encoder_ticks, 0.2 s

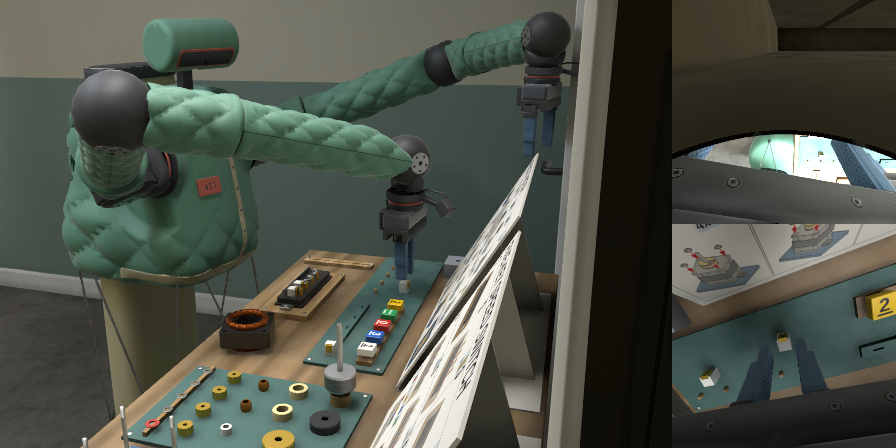R joints 119 40 -117 110 -73 75 -124, 725 -145 43, 0 0 -100, 13 -99 0, 25. L joints 115 29 -99 78 -70 98 -131, 880 125 247, 0 0 -100, 0 -100 0, 110. Torso joints 486. Camera 1259 -1222 491, -51 81 -29, 85 53 -1
3398,2499,713,3304,1223,2900,635,25,3357,2379,925,2938,1252,3161,556,110,486

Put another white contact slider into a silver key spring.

3396,2499,712,3304,1220,2898,635,25,3356,2379,925,2937,1252,3161,556,110,485
